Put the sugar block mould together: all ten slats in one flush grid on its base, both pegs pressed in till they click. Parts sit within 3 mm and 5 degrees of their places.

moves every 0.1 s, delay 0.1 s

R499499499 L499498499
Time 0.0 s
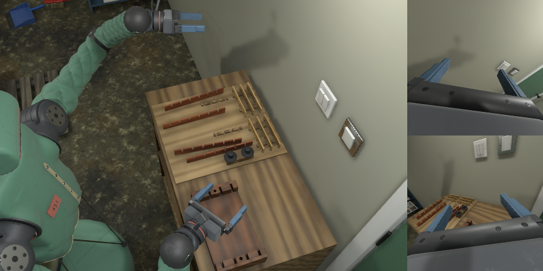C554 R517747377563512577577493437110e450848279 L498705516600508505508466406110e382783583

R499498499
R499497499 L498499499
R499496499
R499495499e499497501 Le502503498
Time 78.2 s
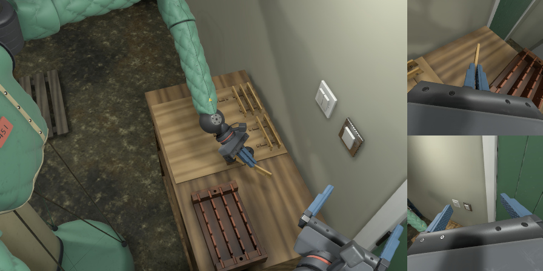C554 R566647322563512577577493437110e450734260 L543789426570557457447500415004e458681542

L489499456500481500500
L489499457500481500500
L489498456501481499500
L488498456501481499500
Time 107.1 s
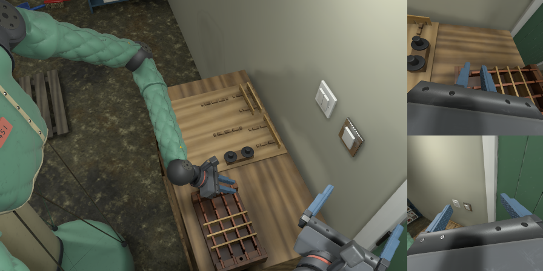C554 R566647322563512577577493437110e450734261 L526794411582557503503500400024e434748522

L509500549500517500500e485461549
L508500550500517500500
L508499550500516500500
L508499549500516500500
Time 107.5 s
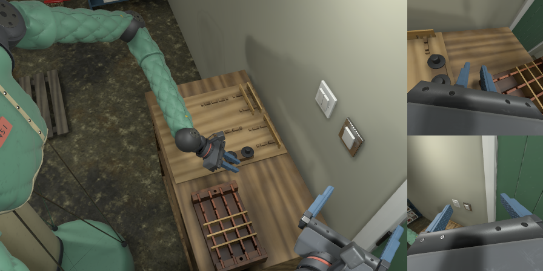C554 R566647321563512577577493437110e450734260 L531795432580557483479500402024e427731545

L508500548499516500500
L508499549499517500500
L507500548500517500500
L507499548500516500500
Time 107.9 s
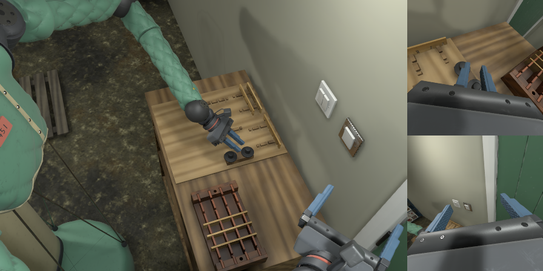C554 R566647322563512577577493437110e450734261 L535795453574557464456500410024e419714560

L507500546500515500500
L505499539500514500500
L505499536500513500500
L505498536500512500500
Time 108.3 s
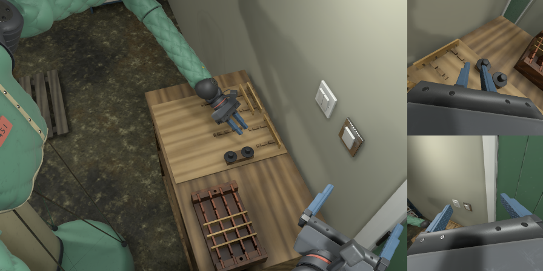C554 R566647322563512577577493437110e450734261 L538795472564557449438500422024e419698567

L505499538500513500500
L505499541501514501500e524470494
L506499546501515501500e521479493
L506499548500516500500e520488491
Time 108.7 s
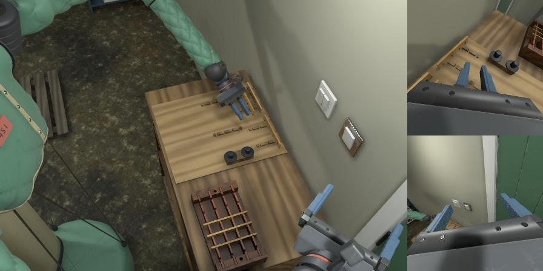C554 R566647322563512577577493437110e450734261 L541795489553557437424500435024e425683568

L506499548500517500500
L506499548500517500500
L505500548501516500500
L504504543501514500500e526512481
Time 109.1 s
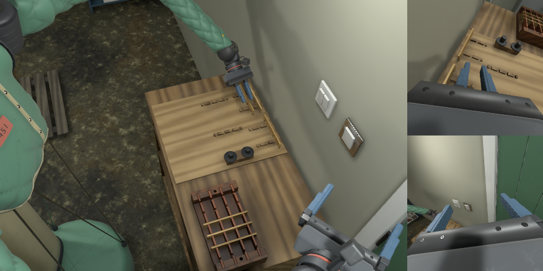C554 R566647322563512577577493437110e450734261 L545796514534557425409500459024e431679565

L503512531500510500500e528520478
L502518518500506500500e523527479
L499517507e516524484
L499510500500501500500
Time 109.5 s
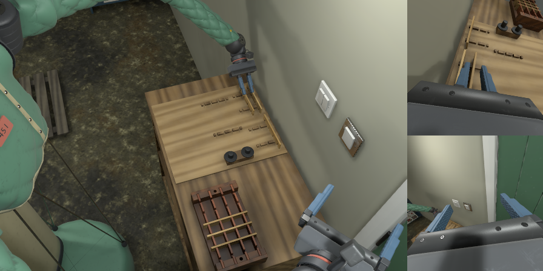C554 R566647322563512577577493437110e450734260 L546802523526557422405500469024e436684561

hold
hold
hold
hold
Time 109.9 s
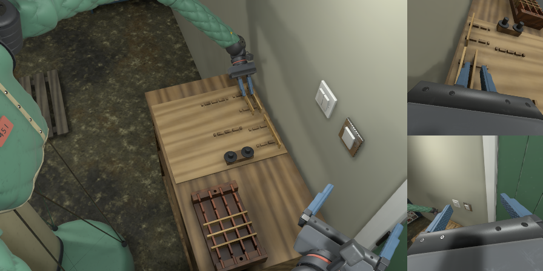C554 R566647322563512577577493437110e450734260 L546804523525557422405500469024e437687559

L499499499
hold
L499499498
hold
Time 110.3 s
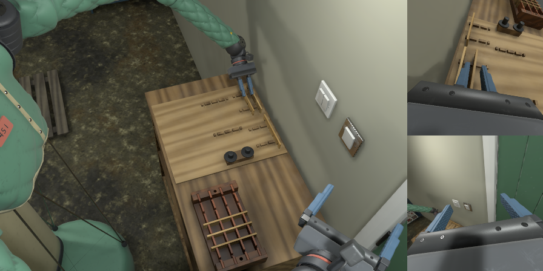C554 R566647322563512577577493437110e450734260 L546805523525557422405500469024e438687559

hold
hold
L498505499
L498511499501500500500
L498513498
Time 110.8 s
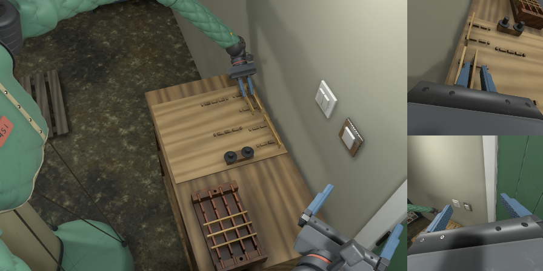C554 R566647322563512577577493437110e450734260 L546806523525557422405500469024e438688559

L499509499
hold
hold
L499497499
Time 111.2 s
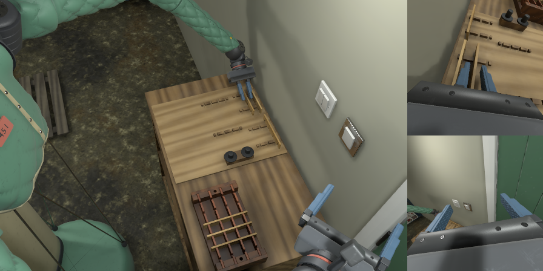C554 R566647322563512577577493437110e450734260 L546811523525557422405500469024e439691557

L499498499500500500476
hold
hold
hold
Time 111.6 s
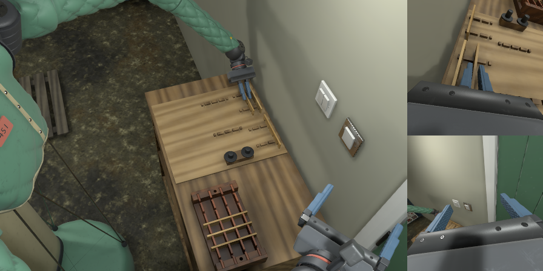C554 R566647322563512577577493437110e450734260 L546811523525557422405500469004e439691557

L499496499
L498488499
L498477498
L498464497501499500500e499479506
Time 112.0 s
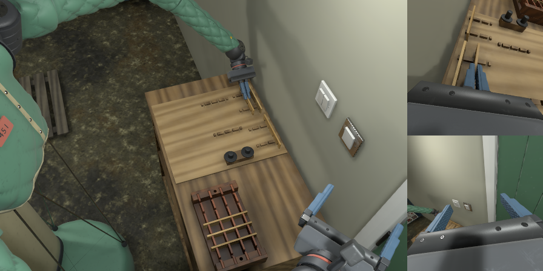C554 R566647322563512577577493437110e450734260 L546808523525557422405500469004e437688559

L498454492500497500500e495472510
L495457479500493500500e488473513
L493469465500489500500e488482511
L492481455500485500500e490490508
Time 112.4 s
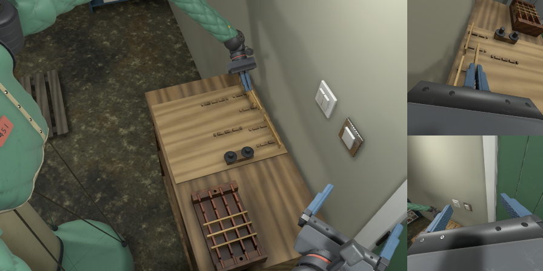C554 R566647322563512577577493437110e450734260 L545793519530558424407500464004e432677565

L491492451500484500500e493498504
L490498450500483500500e495506502
L490499450499483500500e497512500
L490498450499483499500
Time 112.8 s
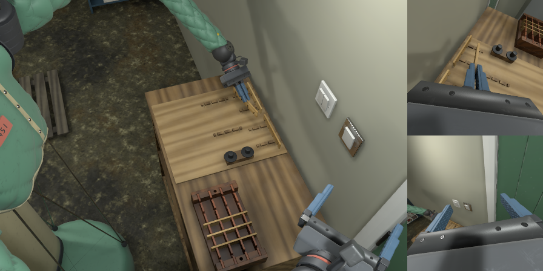C554 R566647322563512577577493437110e450734260 L542789499546558433418500443004e425673569

L489498449500483499500
L489499451500483500500
L489498451500483500500
L489498451500482500500
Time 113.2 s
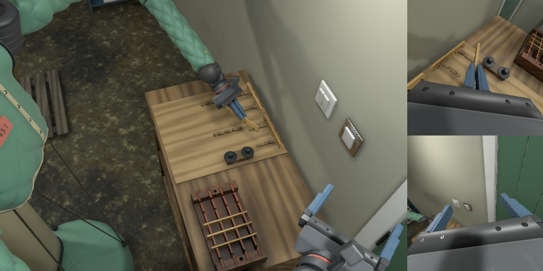C554 R566647322563512577577493437110e450734261 L537789475563558448437500422004e420688570

L490498452500482499500
L490499451500483499500
L490499452500483499500e521536475
L489498451500483500500
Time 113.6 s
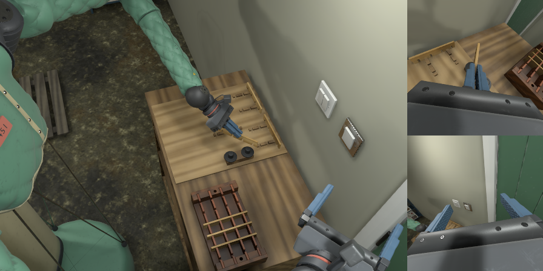C554 R566647322563512577577493437110e450734261 L533789458573558464456500410004e420701565

L489498452500483500500
L488499452500483500500
L488498452501482499500
L487499453501482499500
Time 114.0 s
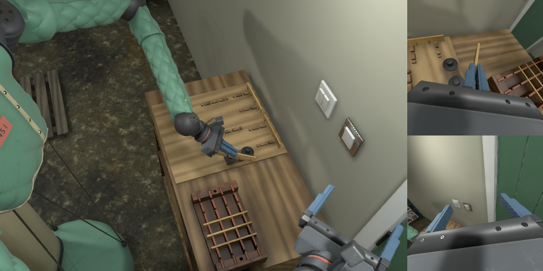C554 R566647322563512577577493437110e450734261 L527789434581558486483499401004e432720548

L487499452500482500500
L487499452500483500500
L487499453501483500500
L487499454501483500500e525533438
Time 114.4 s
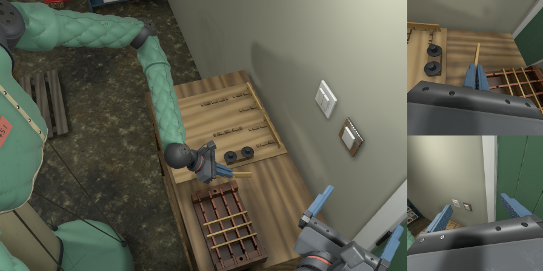C554 R566647321563512577577493437110e450734261 L522789414582557507509500400004e442737525

L487501457500484500500
L490509466500487499500
L493517478500492499500
L496518492500496500500
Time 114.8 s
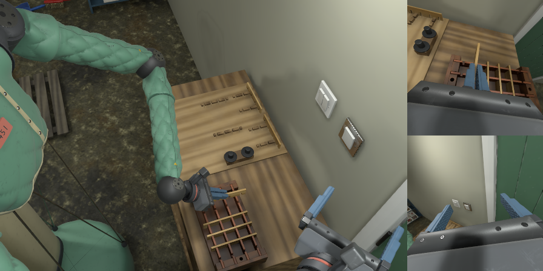C554 R566647321563512577577493437110e450734261 L518791398579557523528500404004e447746508

L498513499
hold
L499501501
hold
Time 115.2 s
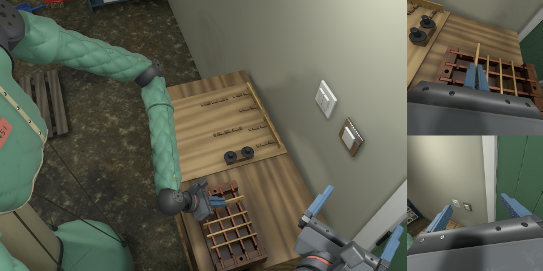C554 R566647321563512577577493437110e450734261 L517797395578557526532500405004e446750503

L499499500
hold
hold
L499498502
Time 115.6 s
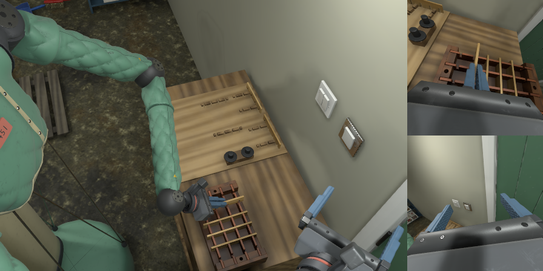C554 R566647321563512577577493437110e450734261 L517797395578557526532500405004e446750503

L499498503
hold
hold
hold
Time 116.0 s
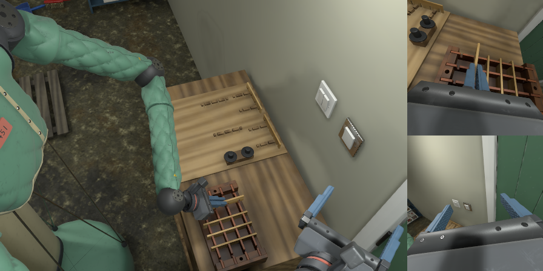C554 R566647321563512577577493437110e450734261 L517797396578557526532500405004e446750504

L499501501
L499503501
L498505501
L498505501
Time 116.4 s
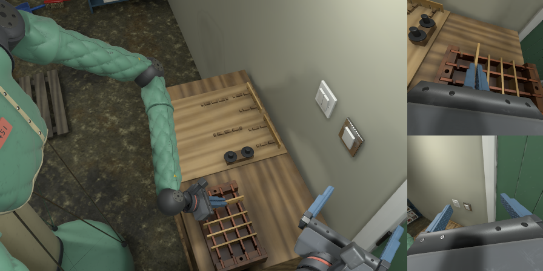C554 R566647321563512577577493437110e450734261 L517798396578557526532500405004e446750503

L499507501
L499508500
L499508500
L499507501
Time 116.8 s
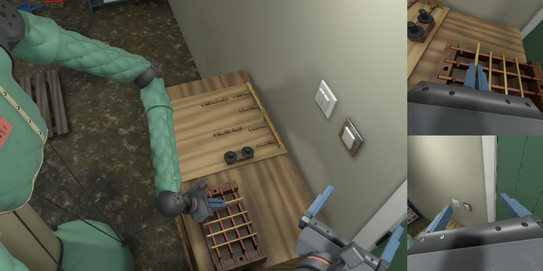C554 R566647321563512577577493437110e450734261 L517802396578557526532500405004e445751503

L499507501
L499508501
L499507501
L499504501
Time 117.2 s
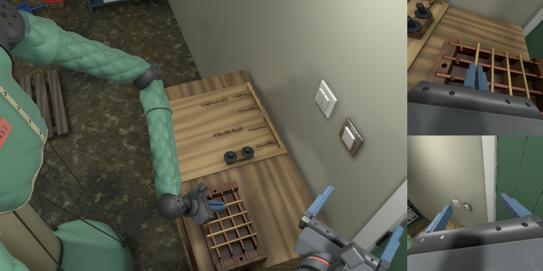C554 R566647321563512577577493437110e450734261 L517806396578557526532500405004e444752502

hold
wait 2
L499499501499500500516
hold
hold
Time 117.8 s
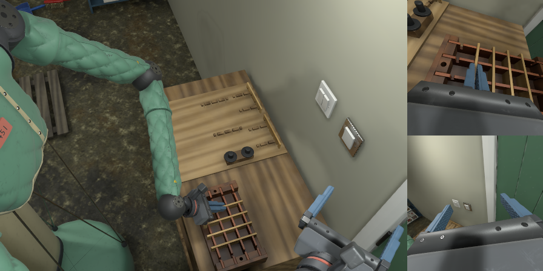C554 R566647321563512577577493437110e450734261 L517806396578557526532500405004e443753502

hold
L499493501
L499483501
L503474506501503500504
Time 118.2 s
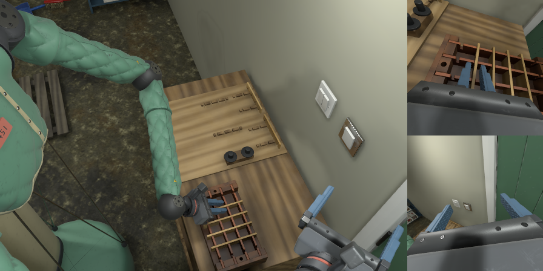C554 R566647321563512577577493437110e450734261 L517805396578558526532500405020e444752503

L509469516501508500500
L515474526501513500500
L519487533501517500500e501465545
L520497535501519500500
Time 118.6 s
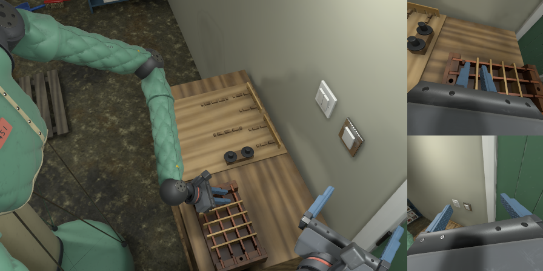C554 R566647321563512577577493437110e450734261 L521795402580557518521501402024e445744513

L521499536501519500500
L521500536501519500500
L520499534501519500500
L520499535501519499500
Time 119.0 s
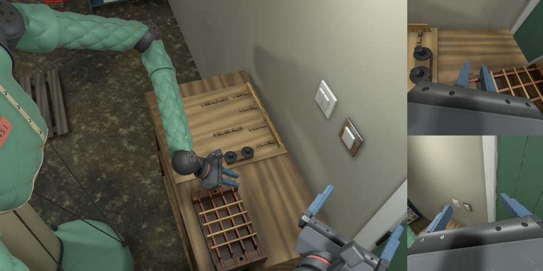C554 R566647321563512577577493437110e450734260 L532795418582557494490503401024e441726537

L520500536501519499500
L520500537501519500500
L519499537502520500500
L519499536501520499500
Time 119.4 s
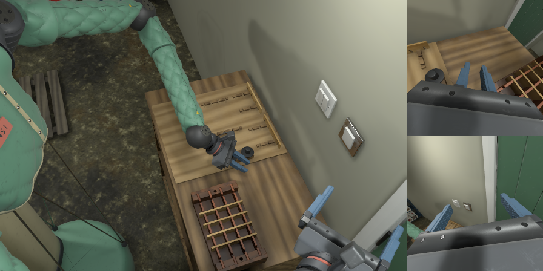C554 R566647321563512577577493437110e450734260 L540795431578557475466505406024e438716547

L520499536501519499500
L518500535501519499500
L519499535501519499500
L518500536501519500500
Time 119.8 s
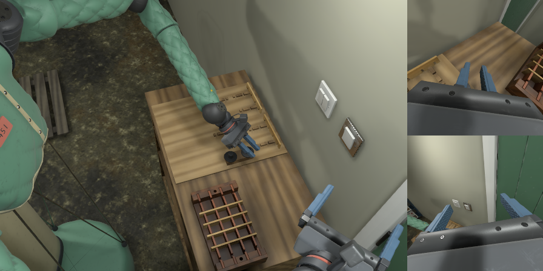C554 R566647322563512577577493437110e450734261 L548795446569556455441508420024e437702554

L518499534501519499500
L518499535501519499500
L517499535501519499500
L517498536501519499500
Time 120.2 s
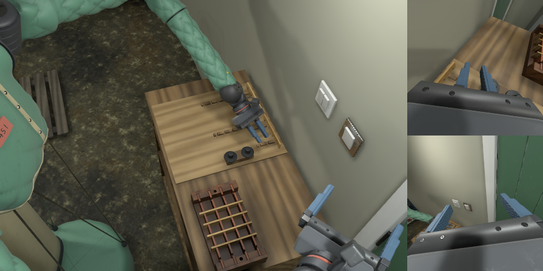C554 R566647322563512577577493437110e450734261 L557796462555556438421510439024e443689555

L516500536501519499500
L515504531501517499500
L512514523501512499500
L508519514501507500500
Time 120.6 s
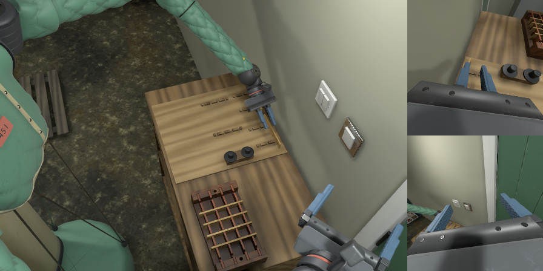C554 R566647322563512577577493437110e450734260 L566798478535556425407512465024e450689548

L504516506500503500500e516519478
L500510500
hold
hold
